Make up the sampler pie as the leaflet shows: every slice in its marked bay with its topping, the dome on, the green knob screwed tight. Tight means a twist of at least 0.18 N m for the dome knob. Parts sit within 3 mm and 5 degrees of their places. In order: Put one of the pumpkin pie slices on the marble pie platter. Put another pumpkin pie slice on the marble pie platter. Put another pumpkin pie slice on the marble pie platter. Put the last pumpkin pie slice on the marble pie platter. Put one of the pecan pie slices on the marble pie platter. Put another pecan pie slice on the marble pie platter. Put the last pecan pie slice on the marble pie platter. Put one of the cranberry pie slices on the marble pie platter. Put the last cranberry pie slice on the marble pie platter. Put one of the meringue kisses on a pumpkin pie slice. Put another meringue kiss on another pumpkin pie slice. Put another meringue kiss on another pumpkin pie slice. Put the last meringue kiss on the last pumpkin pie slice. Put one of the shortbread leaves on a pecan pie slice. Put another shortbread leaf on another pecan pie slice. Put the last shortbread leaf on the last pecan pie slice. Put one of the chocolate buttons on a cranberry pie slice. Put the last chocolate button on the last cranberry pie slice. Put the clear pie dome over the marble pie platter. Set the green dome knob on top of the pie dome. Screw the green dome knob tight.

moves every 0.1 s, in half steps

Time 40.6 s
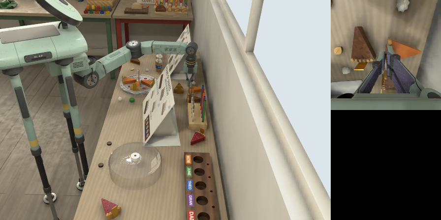C534 R545743683500600500600500496002e456690696

hold
hold
hold
hold
R500478500
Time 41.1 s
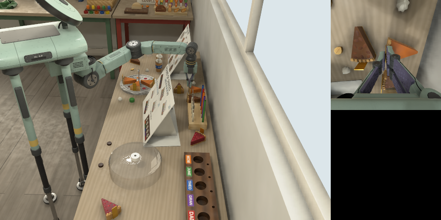C534 R545743683500600500600500496002e456690696

R497456502
R483440513500506500500
R464440525500514500500
R438448545500526500500
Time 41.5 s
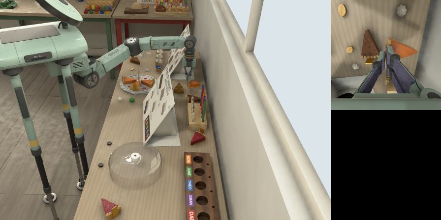C534 R541732685500600500600500491002e453685697

R416466562500536500500
R402482573498544501500
R400494574498550501500
R397500576500556503500
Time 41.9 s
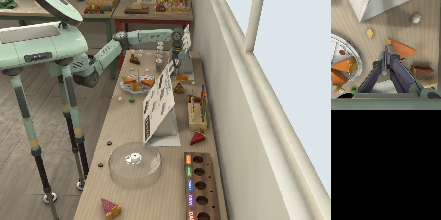C534 R521727700501600500591499459002e432682711

R398500573500558503500
R395500573498560501500e399520542
R392500570498562501500e396518535
R389502565500560500500e390492521
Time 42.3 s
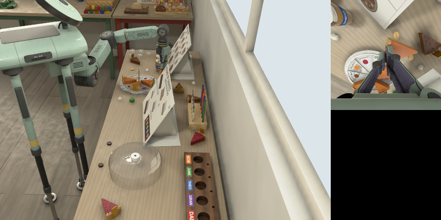C534 R498727716500600500565500424002e410685720

R387502559501556502500e384490513
R386500545500550503500
R386502532498546501500e390500498
R392506517498538501500e389490487
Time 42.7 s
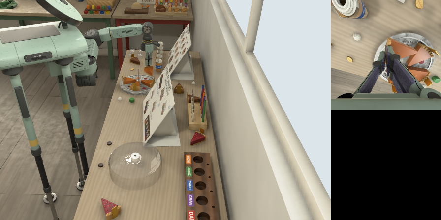C534 R473727726500600501530501405002e384684722

R402512504498528501500e402500484
R432522499498518501500
R464526500498508501500
R487518500
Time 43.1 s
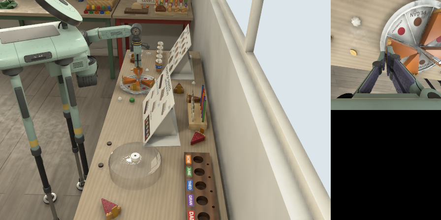C534 R458731726500600500515500401002e369686719

hold
R500500500
hold
R500502500
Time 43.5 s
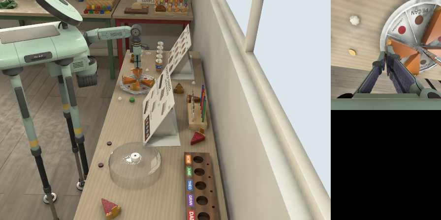C534 R457732726500600500516500401002e368686719

R500514500
R501526502
R501526502
R500520500
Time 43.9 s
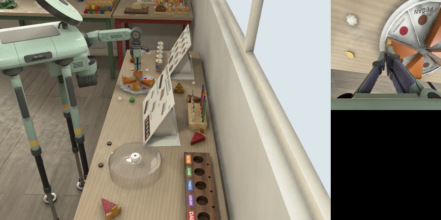C534 R457737727500600500516500401002e368688720

R499512498
R500508500500500500510
hold
hold
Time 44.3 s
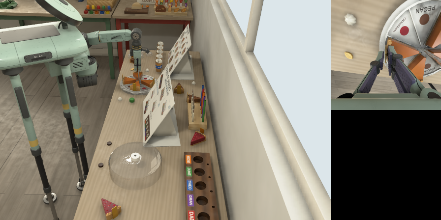C534 R457739726500600500516500401013e368689720

hold
hold
hold
R500480500
R500460503500500500503
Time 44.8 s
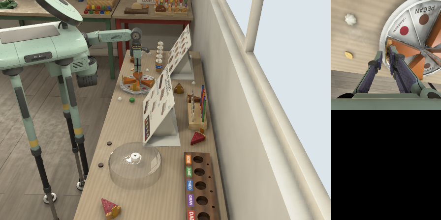C534 R457737727500600500516500401016e368688720

R495448516500498500500
R492448536500494500509
R485460567500486500500
R479478591500480500503
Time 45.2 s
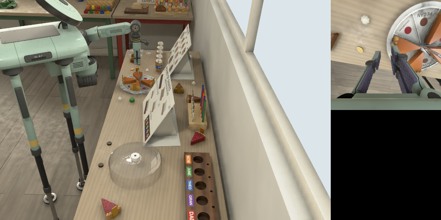C534 R456726735500600500521500402025e368684719

R477496608500474500500
R476510609500470500500
R475516612501468502500
R476518614501468502500
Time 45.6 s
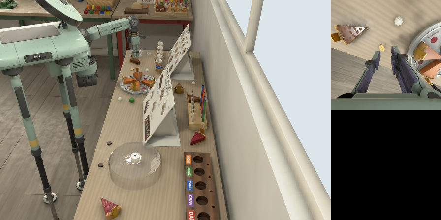C534 R450727759500600499542499409025e371685720

R475518615503470500500
R475518615503472500500
R477518608503476500500
R481516593503482500500
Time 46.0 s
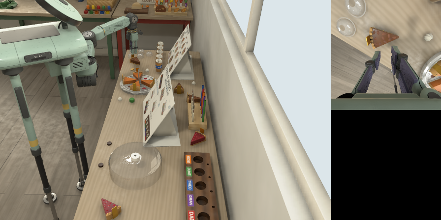C534 R444731784500600498560499420025e381687722

R485512569503490500500
R491508544
R497504522
hold
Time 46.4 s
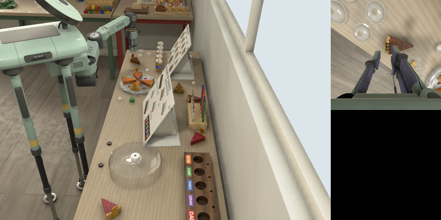C534 R442732794500600499563499423025e390688723

R500502500503500500500
hold
R500500500
hold
hold
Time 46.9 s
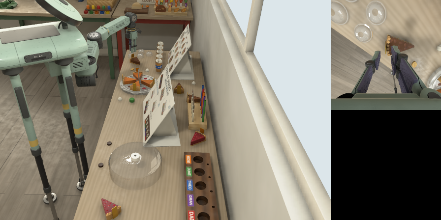C534 R442732794500600500563500423025e389688723

R503500500
hold
hold
hold
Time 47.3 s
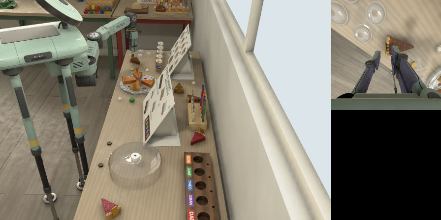C534 R442732795500600500563500423025e390688723

R500518500
R500536500500498500500
R498544501
R501540502
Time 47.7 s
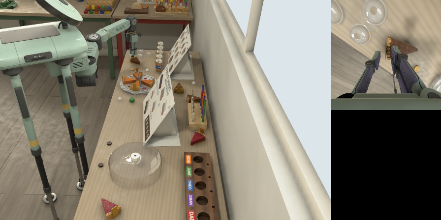C534 R442740795500600500564500423025e388691724

R500528500
R500514500
hold
hold
R500500500500500500474
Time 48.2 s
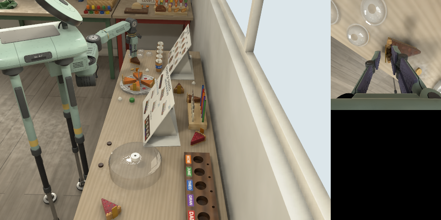C534 R442743795500600500564500423025e387693724

hold
hold
hold
hold
